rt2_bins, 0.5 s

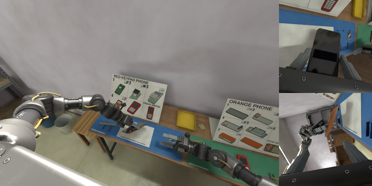R 441 -15 124, 0 100 0, 0 0 -100, 88. L 476 182 98, 17 -61 -78, -26 -79 56, 74. Camera 128 26 774, 68 23 -70, 32 -95 0

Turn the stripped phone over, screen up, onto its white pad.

0 128 128 128 128 128 128 51 130 127 118 155 100 66 107
